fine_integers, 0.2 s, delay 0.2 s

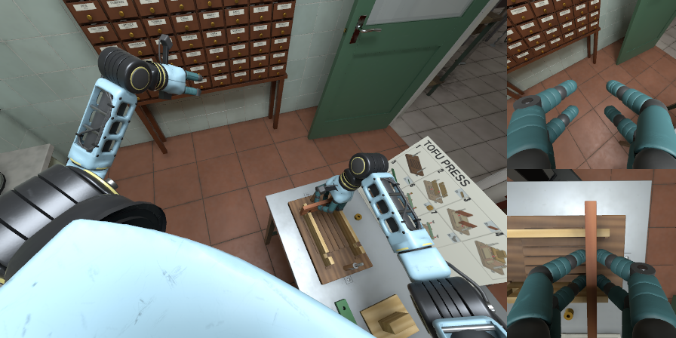R 459 -54 121, -17 18 -97, 71 71 1, 7, tips 19 -12 130, 19 11 131, -19 11 131, -19 -12 131. L 490 451 399, 78 11 -62, 14 -99 0, 34, tips 19 25 131, 19 -25 131, -19 -25 131, -19 25 131. Base. Head 28 58. Camera 114 35 755, 47 25 -85, 47 -88 0
45866,-5422,12084,-11114,-26840,-1500,665,1857,-1168,13035,1857,1116,13085,-1857,1111,13097,-1857,-1177,13069,48998,45056,39890,-27642,-1988,-13496,3386,1858,2499,13127,1857,-2508,13119,-1857,-2507,13119,-1857,2506,13118,0,0,0,4945,10058

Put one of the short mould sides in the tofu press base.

45880,-5391,10831,-11118,-26846,-1503,0,1858,-265,12680,1857,-476,12368,-1857,-503,12361,-1857,421,12339,48986,45041,39901,-27637,-1986,-13502,3356,1858,2454,13130,1857,-2552,13144,-1857,-2551,13144,-1857,2551,13143,-4,2,1,4945,10058
